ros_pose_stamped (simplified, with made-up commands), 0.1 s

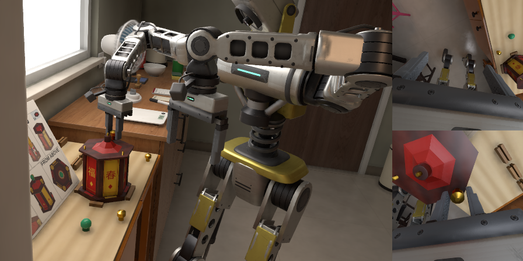R 260 -373 908, 0 0 -100, 8 -100 0, 33. L 416 89 1073, 0 0 -100, 0 -100 0, 110. Base. Camera 960 534 1373, -73 -59 -35, -66 74 12
right_pose: {position: {x: 0.2598, y: -0.3727, z: 0.9082}, orientation: {x: 0.999, y: 0.042, z: -0.001, w: 0.001}}
right_gripper: {position: 0.0333}
left_pose: {position: {x: 0.4162, y: 0.0887, z: 1.0729}, orientation: {x: 1.000, y: 0.000, z: 0.000, w: 0.000}}
left_gripper: {position: 0.1100}
base: {forward: 0.0000, left: 0.0000, turn_left: 0.000}

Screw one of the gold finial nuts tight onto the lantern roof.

right_pose: {position: {x: 0.2599, y: -0.3728, z: 0.9082}, orientation: {x: 0.960, y: 0.282, z: -0.002, w: -0.001}}
left_pose: {position: {x: 0.4161, y: 0.0888, z: 1.0727}, orientation: {x: 1.000, y: 0.000, z: 0.000, w: 0.000}}
base: {forward: 0.0001, left: 0.0000, turn_left: 0.000}
